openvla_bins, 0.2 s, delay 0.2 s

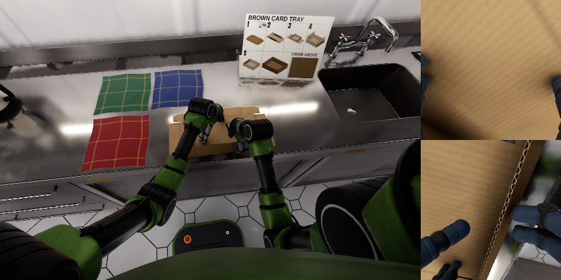R 104 11 837, -7 44 90, 46 81 -36, 39, tips 0 -29 129, 12 26 130, -12 28 130. L 13 -49 893, 0 49 87, 63 -67 38, 126, tips 0 76 145, 12 -74 146, -12 -74 147. Base. Camera 773, 0 -48 -87

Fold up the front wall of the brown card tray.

128 128 128 128 128 128 72 128 128 128 128 129 129 128 128 128 128 128 128 128 128 128 238 128 128 128 128 128 128 128 128 128 128 128 128
